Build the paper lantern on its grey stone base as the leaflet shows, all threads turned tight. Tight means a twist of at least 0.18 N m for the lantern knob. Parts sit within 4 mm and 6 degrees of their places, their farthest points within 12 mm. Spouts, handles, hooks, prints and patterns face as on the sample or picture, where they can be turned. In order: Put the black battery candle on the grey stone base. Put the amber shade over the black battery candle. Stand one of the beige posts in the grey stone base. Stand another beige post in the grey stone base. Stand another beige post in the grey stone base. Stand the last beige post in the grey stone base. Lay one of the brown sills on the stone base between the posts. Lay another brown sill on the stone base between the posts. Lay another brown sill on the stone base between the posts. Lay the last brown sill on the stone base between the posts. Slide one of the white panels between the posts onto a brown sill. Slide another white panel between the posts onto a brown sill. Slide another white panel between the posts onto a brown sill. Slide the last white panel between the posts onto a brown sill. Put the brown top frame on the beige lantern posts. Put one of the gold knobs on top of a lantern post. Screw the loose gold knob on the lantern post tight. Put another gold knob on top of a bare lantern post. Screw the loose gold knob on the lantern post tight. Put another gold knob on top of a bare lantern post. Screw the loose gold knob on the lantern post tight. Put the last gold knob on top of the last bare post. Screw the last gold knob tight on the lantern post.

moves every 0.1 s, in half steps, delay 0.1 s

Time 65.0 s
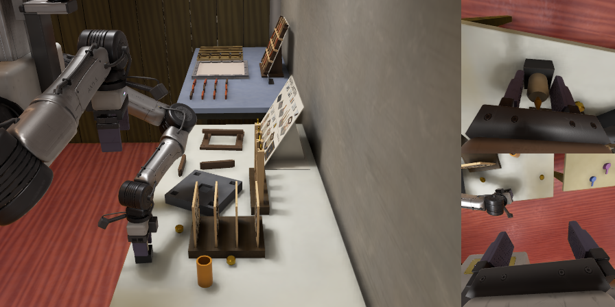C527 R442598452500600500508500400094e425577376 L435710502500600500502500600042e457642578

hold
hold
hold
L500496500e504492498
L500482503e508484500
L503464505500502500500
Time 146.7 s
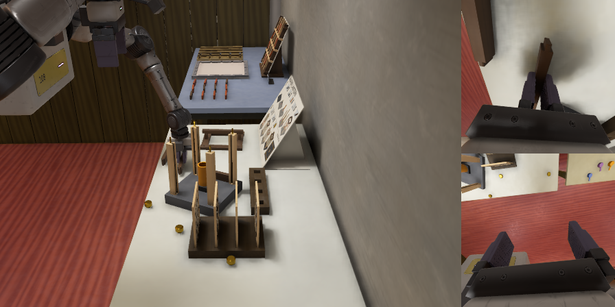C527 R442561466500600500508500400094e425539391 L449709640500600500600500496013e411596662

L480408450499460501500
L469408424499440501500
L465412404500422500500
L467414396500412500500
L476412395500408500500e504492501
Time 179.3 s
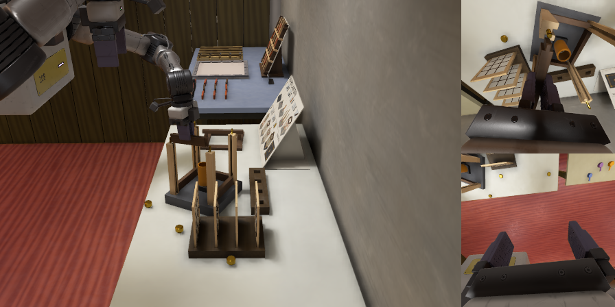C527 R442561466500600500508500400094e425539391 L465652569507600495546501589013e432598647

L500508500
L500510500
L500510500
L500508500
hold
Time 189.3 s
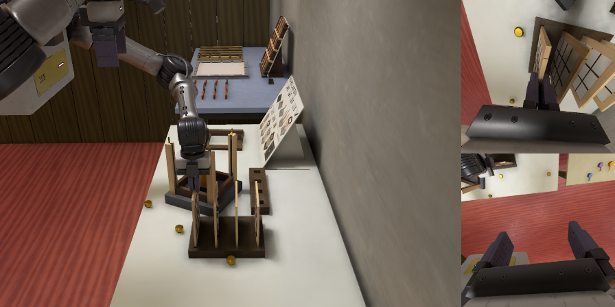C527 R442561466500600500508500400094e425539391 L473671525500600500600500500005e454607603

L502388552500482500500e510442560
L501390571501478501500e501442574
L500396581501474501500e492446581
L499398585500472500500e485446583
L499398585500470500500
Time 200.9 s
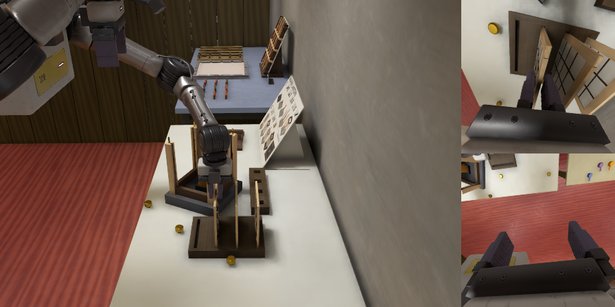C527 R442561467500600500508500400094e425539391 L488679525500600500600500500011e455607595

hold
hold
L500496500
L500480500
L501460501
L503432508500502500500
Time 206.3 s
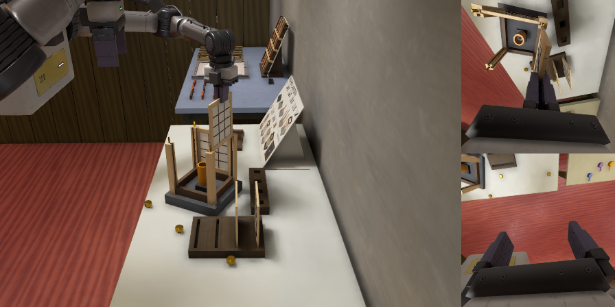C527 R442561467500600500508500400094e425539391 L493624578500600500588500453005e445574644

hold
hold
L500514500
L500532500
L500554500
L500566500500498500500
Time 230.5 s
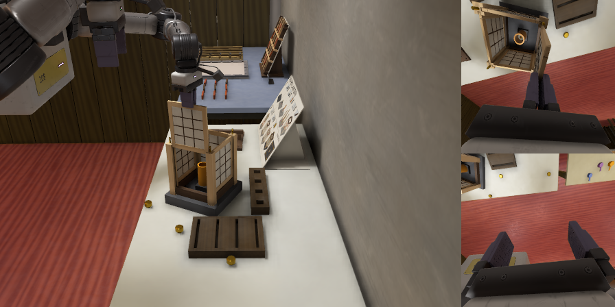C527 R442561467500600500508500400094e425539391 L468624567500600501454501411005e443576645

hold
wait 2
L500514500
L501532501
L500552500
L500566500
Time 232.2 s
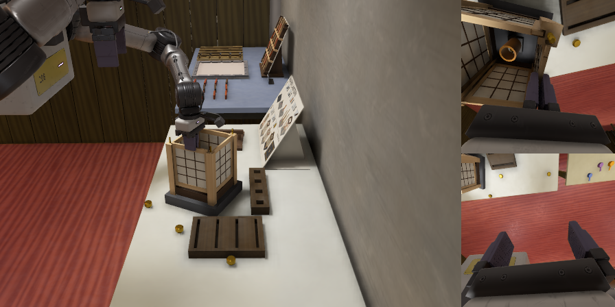C527 R442561467500600500508500400094e425539391 L468661567500600501454501411005e441594641

hold
L499510501
hold
hold
L499504501498502496529
L499500501
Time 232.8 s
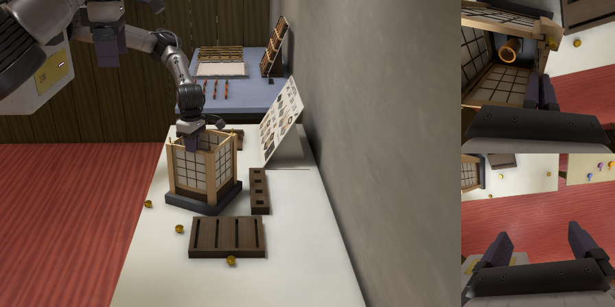C527 R443561467500600500508500400094e425539391 L468662567499600501454501411005e441594640

hold
L500500500
hold
L500494500
L500478500
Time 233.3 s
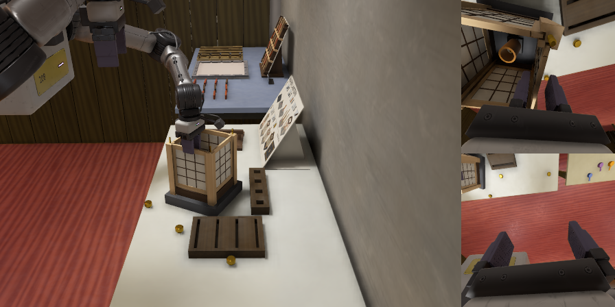C527 R442561467500600500508500400094e425539391 L468662567501600500453501412033e440594641

L501458501500498500500
L503432505500494500500
L502418515501488501500
L503424535501474501500
L508448558500458503500
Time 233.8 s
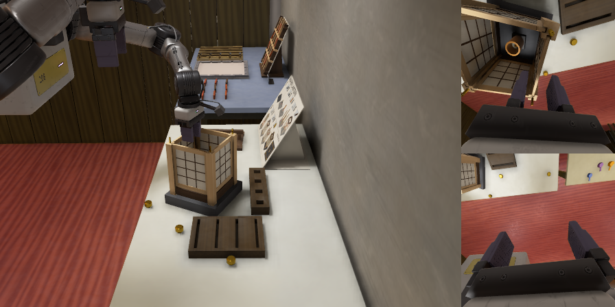C527 R442561466500600500508500400094e425539391 L468649568501600501457501410034e440588644

L512478586500438506500
L516500605500422506500
L517512619500410506500
L517516625499404507500
L520518628499404507500e435478549
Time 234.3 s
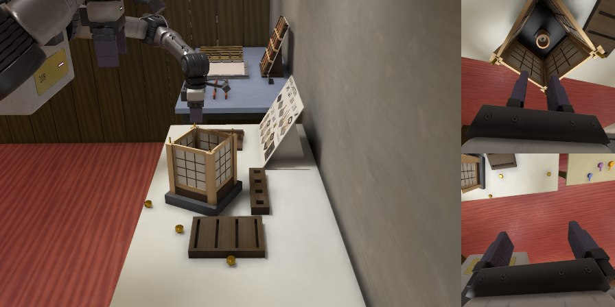C527 R442561467500600500508500400094e425539391 L471644591497600500514500401034e428582657

L520518628497404506500e440478540
L521516626496404504500e441480536
L520516625495404503500e448484528
L520518625496404502500
L521516626496404502500
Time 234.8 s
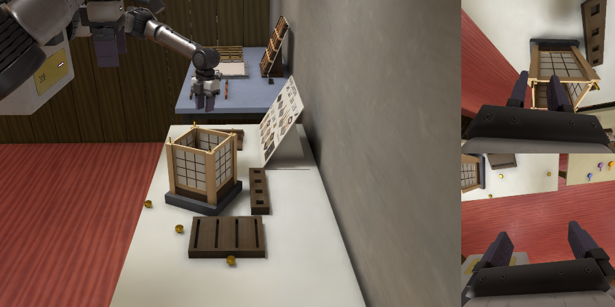C527 R442561467500600500508500400094e425539391 L477648623494600492585500447034e412578667

L521516626494404500500
L523516625494404500500
L521518626496404499500
L523516628496404496500
L524516629496404496500
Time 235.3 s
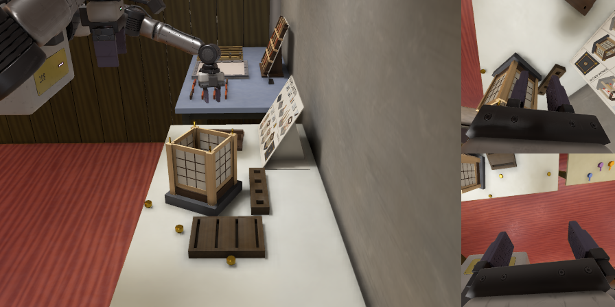C527 R442561467500600500508500400094e425539391 L482652656504599485595501530034e405576670

L524516626496404496500e515508495
L524516623497408495500
L522514616500414494500
L518514600500426494500
L516512578501440496500
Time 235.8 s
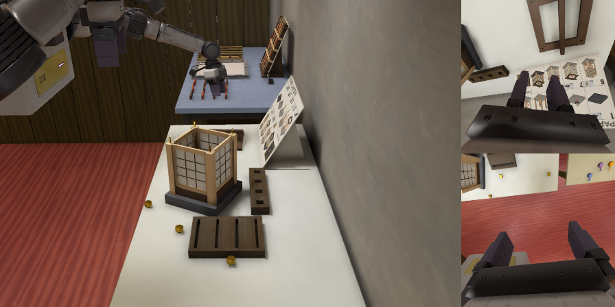C527 R442561467500600500508500400094e425539391 L488656689518598491541501591034e408579669

L510508555500458497500
L508506534501476499500
L504504514501490499500
L503502503
hold
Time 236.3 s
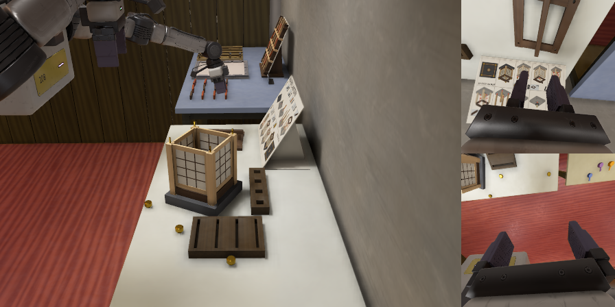C527 R442561467500600500508500400094e425539391 L490658702523597498508500600034e413583665

hold
hold
hold
R500506500 L500506500
R500518500e500518500 L500518500e504516498
R500532500e500532500 L500532500e504530498
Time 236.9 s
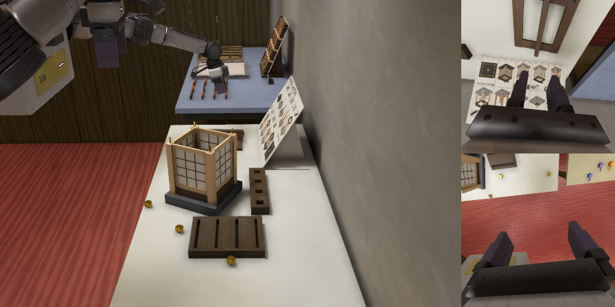C527 R442561467500600500508500400094e425539391 L490659702523597498508500600034e414583665

R500544500e500542500 L500544500e504540498
R500548500e499544499 L500548500e504544498
R500548500e499546499 L500548500e503546497
R500540500e500540500 L500542500e500542500
R500538500e500540500 L500538500e500540500
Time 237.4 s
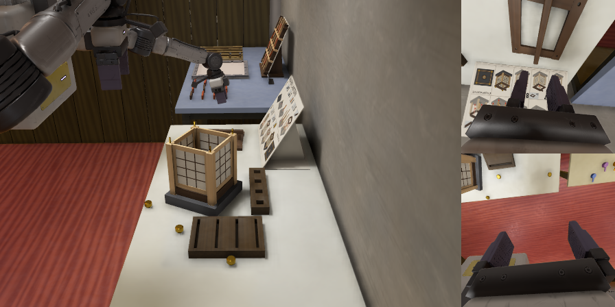C527 R442573467500600500508500400094e425549390 L490670702523597498508500600034e415593665

R500538500e500538500 L500536500e500538500
R500534500e500536500 L500534500e500534500
R500536500e500536500 L500536500e501536501
R500538500e500538500 L500536500e500536503
R500540500e500540500 L499540501e500540500
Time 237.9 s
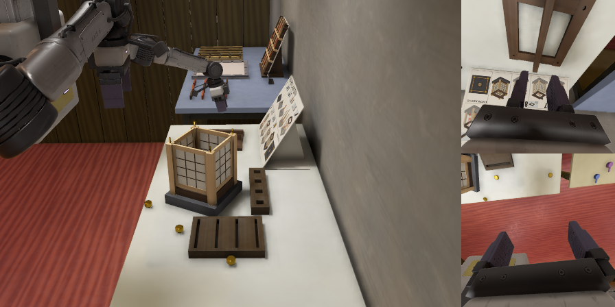C527 R442583467500600500508500400094e425559390 L490680702523597498508500600034e415603665

R500540500e500538500 L500540500e500540500
R500538500e500538500 L500540500e500540500
R500538500e500538500 L500538500e500538500
R500536500e500538500 L500536500e500538500
R500536500e500536500 L500536500e500536500
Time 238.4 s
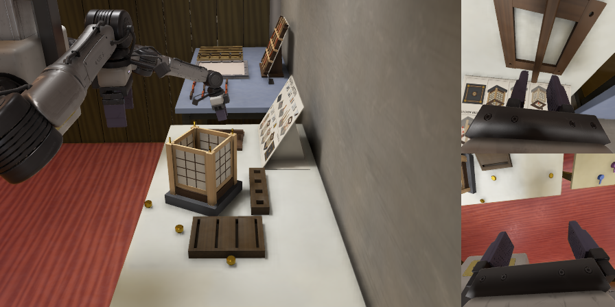C527 R442593467500600500508500400094e425569390 L490690702523597498508500600034e415613665

R500532500e500534500 L500532500e499534501
R500524500e499530501 L500524500e496528504
Re500518503 Le495516506
R500502500
hold
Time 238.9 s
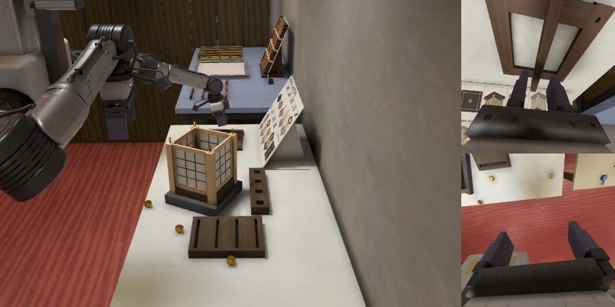C527 R442598467500600500508500400094e425577391 L490696702523597498508500600034e414621665

hold
hold
L497506500499498501500
L497510500
hold
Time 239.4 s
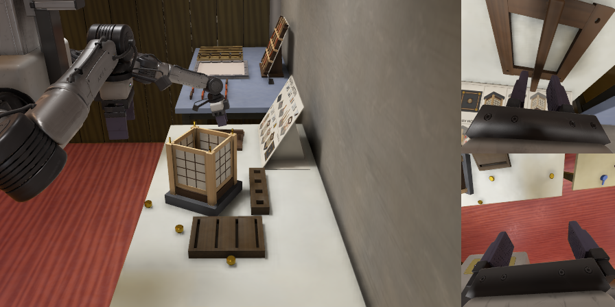C527 R442598467500600500508500400094e425577391 L490696702522597498507500600034e414621665

L500504500501500501500
hold
hold
L499514501
L499530501
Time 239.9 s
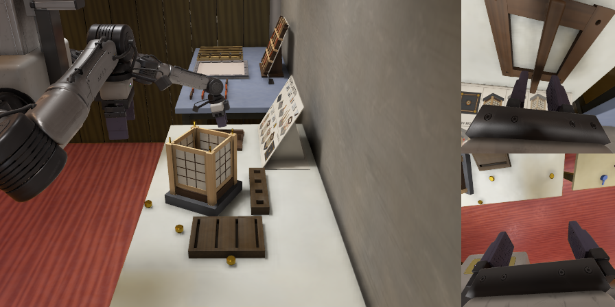C527 R442599466500600500508500400094e425577391 L490697702522598499507500600034e414621665

L499542499
L500542500
L499534501
L500522500501502499500
L500510500
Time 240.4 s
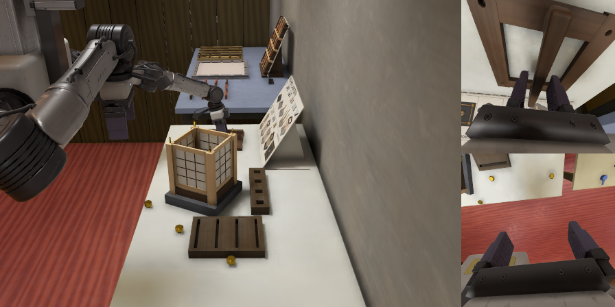C527 R442598466500600500508500400094e425577391 L490707703522598499507500600034e418627661

hold
hold
hold
L500500500500500500473
hold
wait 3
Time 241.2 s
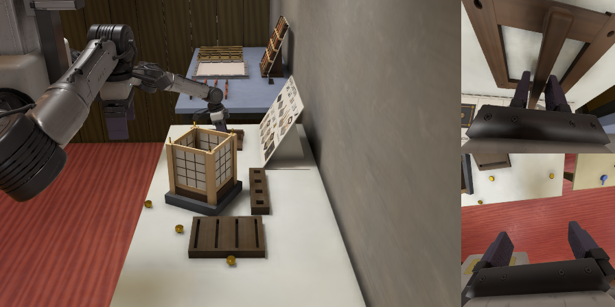C527 R442599466500600500508500400094e425577391 L490707703522597499508499600024e418628660

hold
hold
hold
L500490500
L501472499
L502446489500502500500
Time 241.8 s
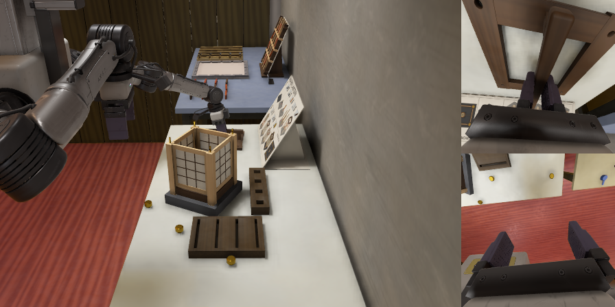C527 R442599466500600500508500400094e425577391 L490706702522597499508499600016e418628661

L504422471500508500500
L508414443499516499500
L512420414497524500500
L515430390499528501500
L517434379499530501500e481464512
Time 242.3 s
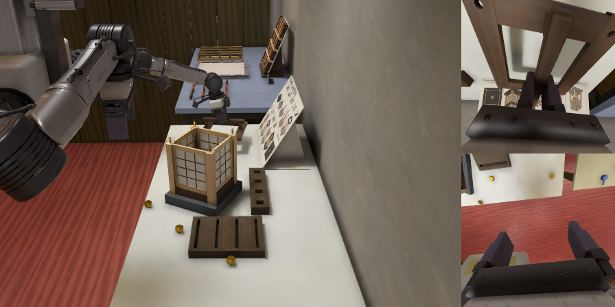C527 R442599467500600500508500400094e425577391 L491688689522597496521500598016e408616669

L517438376499532501500e492472506
L516438377497534500500e503480503
L517440379499532499500e508484500
L516442386500530500500e518492495
L514446397499528501500e524496492
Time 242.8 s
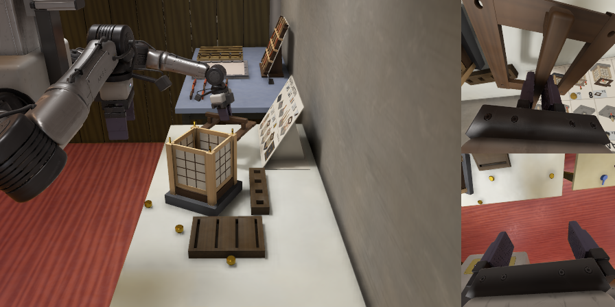C527 R442599466500600500508500400094e425577391 L495672658520597490546499589016e406609671

L512456414499524501500e521496492
L511468437500516500500
L506480460500510500500
L504488477499506499500
L501494490
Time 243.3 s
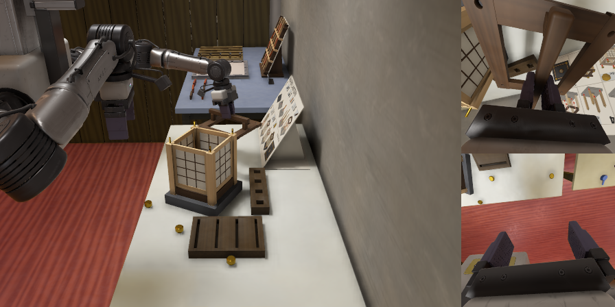C527 R442599466500600500508500400094e425577391 L498663641517598487560500580016e411609669

hold
hold
hold
R500496500 L501496501
R500486500e500484500 L500484500e501484499
R500470500e500468500 L500468500e501466499
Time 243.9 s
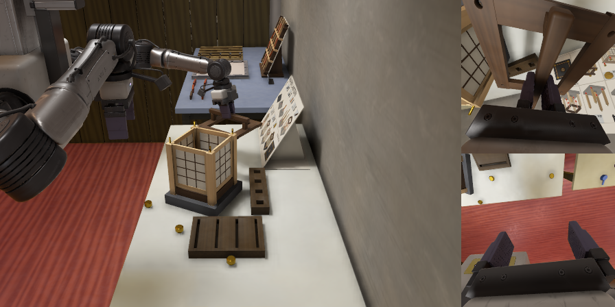C527 R442598466500600500508500400094e425577391 L498662640518597487560500580016e411608669

R501454501e500454500 L501452501e500452500
R501446501e500450503 L501444501e500452500
R500446500e500450503 L500444500e500454500
R500452500e500454500 L500450500e500454500
R500456500e500456500 L500456500e501454499
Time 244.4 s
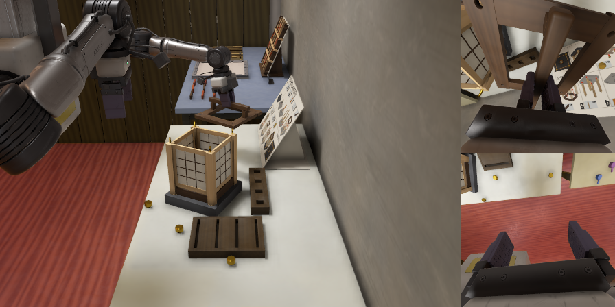C527 R442586467500600500508500400094e425566391 L498650640518597487560500580016e411598669

R500456500e500456500 L500456500e501454499
R500454500e500454500 L500454500e500454500
R500460500e499456499 L500458500e501456499
R500472500e500464497 L500470500e501462499
hold
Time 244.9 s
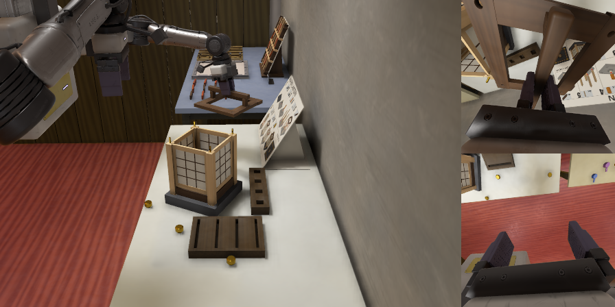C527 R442574467500600500508500400094e425554391 L498639640518597487560500580016e411586669

hold
hold
hold
hold
B500499500
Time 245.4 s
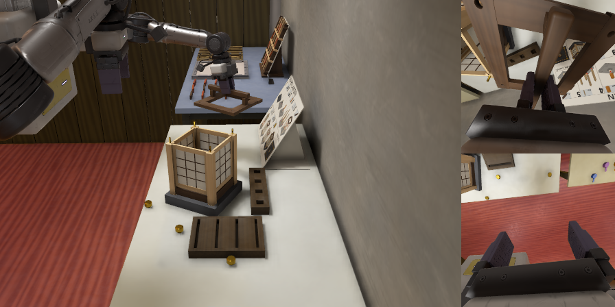C527 R442574466500600500508500400094e425552391 L498638640518597487560500580016e411584669

B500493502
B500483506
B501470510
B501458513
B500448515
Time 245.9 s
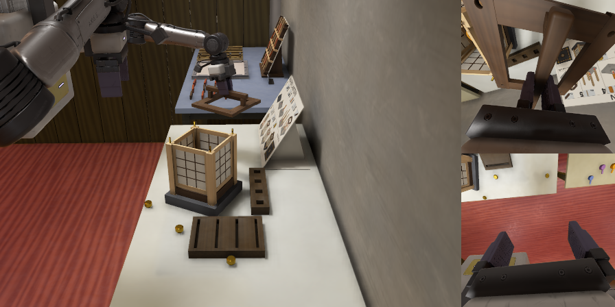C527 R444574460500600500510500400094e427552385 L495638635518597487559500581016e409584663

B499441518
B498436520
B497432521
B496431522
B496432521
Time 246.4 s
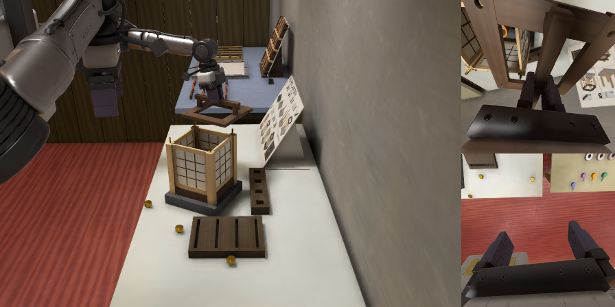C527 R447574433500600500516500401094e435552359 L487638611519597488553500585016e400584635

B495436520
B494442518
B494450516
L499498504 B495460513
B496471510
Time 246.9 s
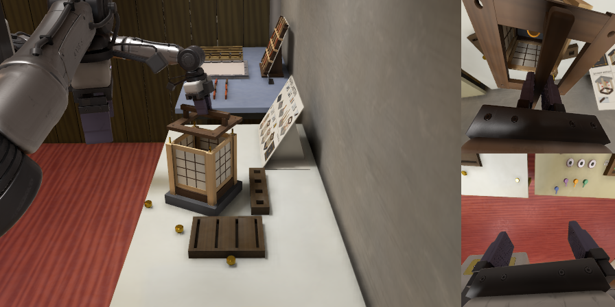C527 R450574408500600500523500403094e444552332 L478638588520597489547500588016e389584605

B497482506
hold
hold
hold
hold
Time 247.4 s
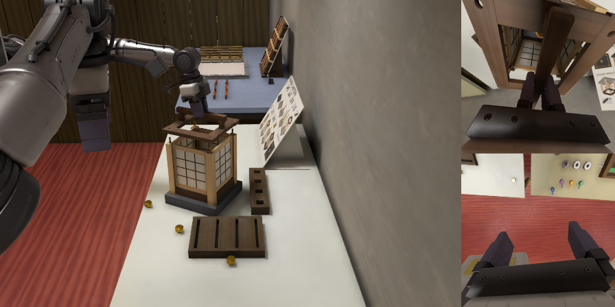C527 R451574403500600500524500403094e446552325 L476638584520597490546500589016e386584597

hold
hold
hold
L497504506
L496512510
L495518509
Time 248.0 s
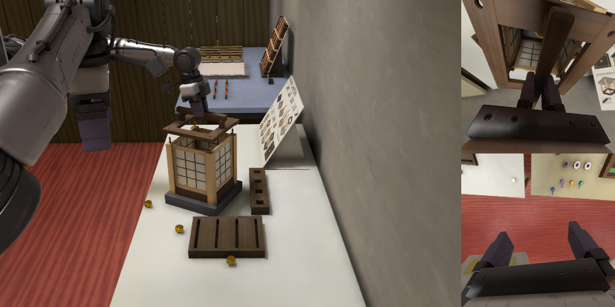C527 R451574403500600500524500403094e446552325 L476638584520597490546500589016e386584597

L497520503
hold
L500504500
hold
hold
hold
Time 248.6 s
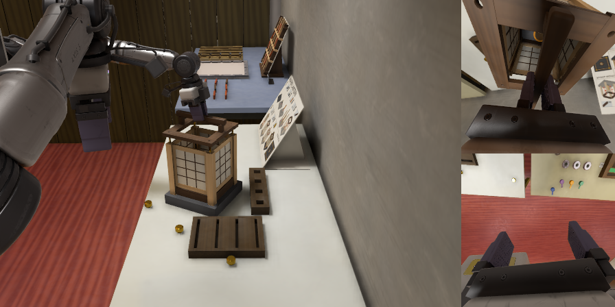C527 R451574403500600500524500403094e446552325 L475642585520597490546500589016e386585597

hold
L501502501
L501506501
L503508500
L501510501
L500510500
L500510500
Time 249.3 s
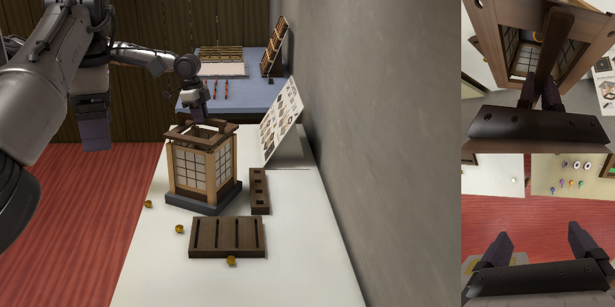C527 R451574403500600500524500403094e446552325 L475644585520597490546500589016e386585597

L500510500
L500510500
L500510500
L500510500
L500510500
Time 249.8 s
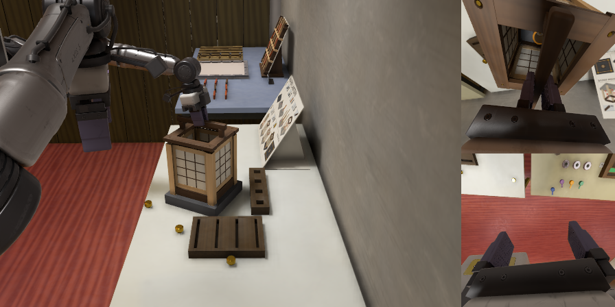C527 R451574403500600500524500403094e446552325 L475647585520597490546500589016e386586597

L500508500
L500508500
L500508500
L500506500
L500504500
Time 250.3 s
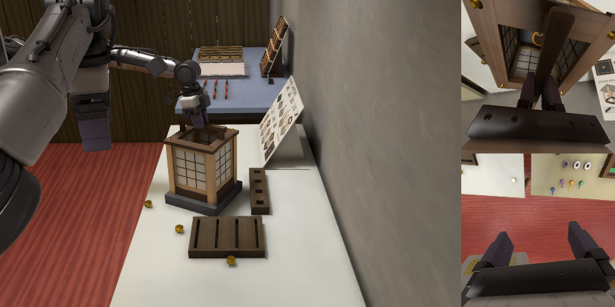C527 R451574403500600500524500403094e446552325 L475649585520597490546499589016e387587597

hold
hold
L500502500500502500527
L500500500
hold
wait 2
